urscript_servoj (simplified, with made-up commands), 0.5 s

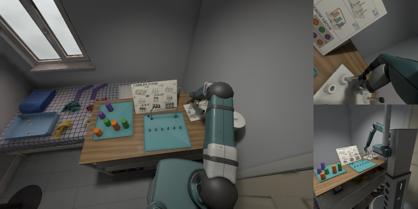R joints 1 64 80 -4 -25, 737 -7 138, 8 -25 -96, 95 33 -1, 5, tips 16 32 124, 16 60 125, 7 44 63. Torso joints 815. Base. Camera 14 188 959, 60 12 -79, 20 -98 0
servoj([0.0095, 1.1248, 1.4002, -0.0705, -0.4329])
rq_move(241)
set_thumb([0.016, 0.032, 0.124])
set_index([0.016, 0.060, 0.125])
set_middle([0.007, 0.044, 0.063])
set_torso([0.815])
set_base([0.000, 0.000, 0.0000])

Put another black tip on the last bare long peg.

servoj([0.0119, 1.1352, 1.3848, -0.0755, -0.4319])
rq_move(255)
set_thumb([0.016, 0.039, 0.122])
set_index([0.017, 0.051, 0.122])
set_middle([0.006, 0.044, 0.063])
set_base([0.000, 0.000, 0.0004])
